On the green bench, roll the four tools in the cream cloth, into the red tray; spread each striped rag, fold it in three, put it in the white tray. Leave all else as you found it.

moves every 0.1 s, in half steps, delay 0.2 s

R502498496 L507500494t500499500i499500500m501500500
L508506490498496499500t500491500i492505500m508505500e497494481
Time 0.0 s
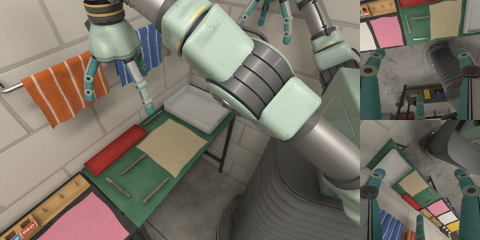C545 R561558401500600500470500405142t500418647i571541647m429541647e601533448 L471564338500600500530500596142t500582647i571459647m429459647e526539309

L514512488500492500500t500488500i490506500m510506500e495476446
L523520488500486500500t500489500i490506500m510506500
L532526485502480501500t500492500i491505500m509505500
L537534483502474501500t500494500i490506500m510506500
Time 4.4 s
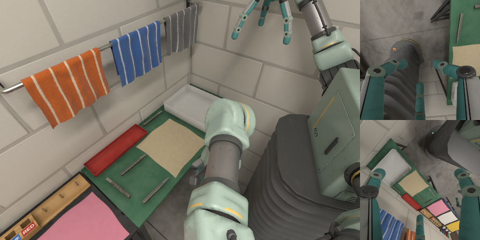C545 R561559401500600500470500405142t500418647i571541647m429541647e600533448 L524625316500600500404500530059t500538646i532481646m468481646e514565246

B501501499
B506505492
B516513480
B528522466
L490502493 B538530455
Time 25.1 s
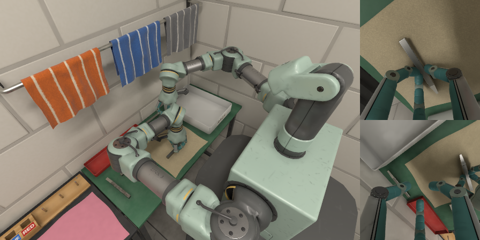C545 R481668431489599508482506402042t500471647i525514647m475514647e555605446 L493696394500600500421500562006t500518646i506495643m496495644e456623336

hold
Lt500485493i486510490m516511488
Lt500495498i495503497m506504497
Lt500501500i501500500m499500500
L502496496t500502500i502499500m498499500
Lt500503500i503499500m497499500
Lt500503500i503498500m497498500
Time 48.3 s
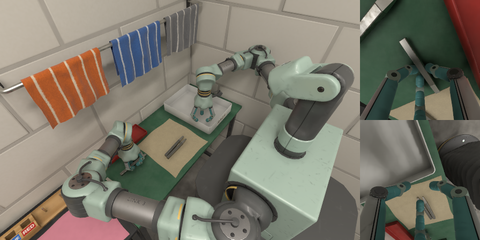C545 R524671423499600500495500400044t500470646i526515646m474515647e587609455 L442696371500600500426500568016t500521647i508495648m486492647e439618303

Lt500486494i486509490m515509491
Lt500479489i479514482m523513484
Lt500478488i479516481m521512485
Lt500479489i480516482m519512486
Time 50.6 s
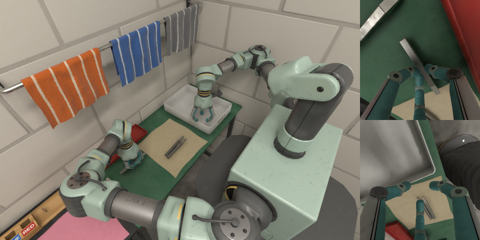C545 R524671423499600500495500400044t500470646i526515646m474515647e587609455 L442693371500600500426500568006t500519646i504496645m494495643e438616302

L501478498
hold
hold
hold
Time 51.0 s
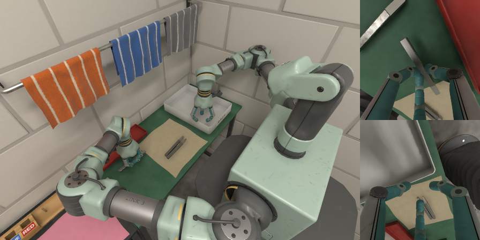C545 R524671423499600500495500400044t500470646i526515646m474515647e587609455 L442689371500600500426500568006t500519646i504496645m494495643e438614302

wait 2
L513492501
L526490505500498500500
L545486512500496500500
L560484517500496500500t499479489i484520484
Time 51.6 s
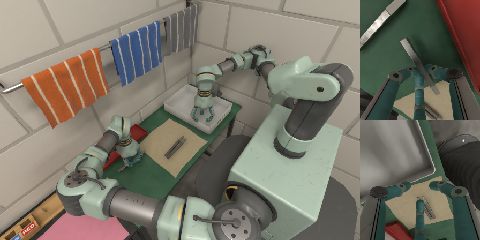C545 R524671423499600500495500400044t500470646i526515646m474515647e587609455 L443688372500600500426500567006t500519646i505496645m494495643e438614303

L572482524500494500500
L582484528500494500500t499478488
L585486529500494500500
L585488529500494500500
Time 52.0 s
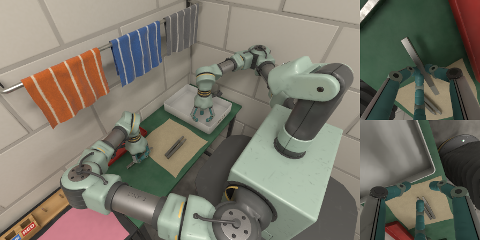C545 R524671423499600500495500400044t500470646i526515646m474515647e587609455 L454686375500600500424500565006t500519646i505496646m494495643e440613308

L584490531500494500500
L584492533500494500500
L587496537
L588498537
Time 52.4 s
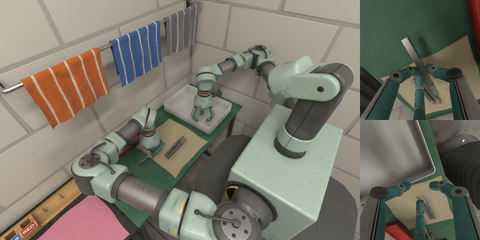C545 R524672423499600500495500400044t500470646i526515646m474515647e587609455 L469685381500600500422500562006t500519646i505496646m494495643e444613317

L590502540
L586504538
L572508535
L556512528t499478488i485520485
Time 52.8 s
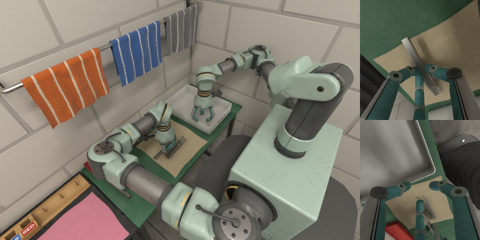C545 R524672424499600500495500400044t500470646i526515646m474515647e587609455 L486686389500600500421500562006t500519646i505496646m494495643e450615328

L537520520
L523524512
L511520505
hold
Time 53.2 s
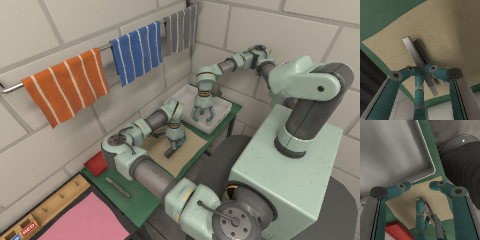C545 R524672424499600500495500400044t500470646i526515646m474515647e587609455 L492689393500600500421500562006t500519646i506497646m495495642e455618335

hold
L501496498
R502498496
Lt499478487
L501496498500496500500t499478487
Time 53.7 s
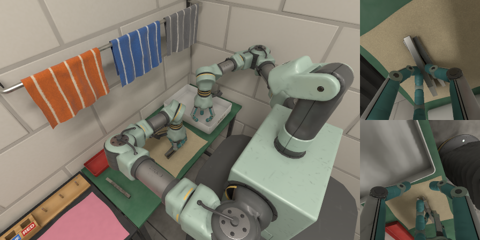C545 R524671423499600500495500400044t500470646i526515646m474515647e587609455 L492691393500600500421500562005t500519646i506497646m496495642e455619335

L501496498500494500500t499478487
L501496498500492500500t499478488
L501496498500492500500t499477488m515511488
L501496498500492500500t499477488
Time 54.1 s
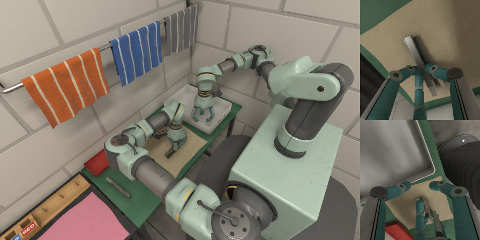C545 R524672423499600500495500400044t500470646i526515646m474515647e587609455 L493691393500600500420500560005t500519646i506497646m496495642e455619335

L501496498502492501500t499477488
L501498498502492501500t499477488
L501500498t499477488
L501506498500496500500t499477488
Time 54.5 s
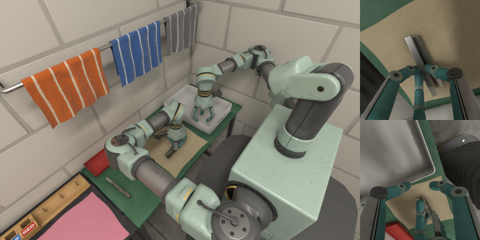C545 R524672423499600500495500400044t500470646i526515646m474515647e587609455 L493691394500600500417500555005t500519646i506497646m496496642e455620335

L501510498t499477488
L502510496t499477488
Lt499477488i484518485
Lt499477488
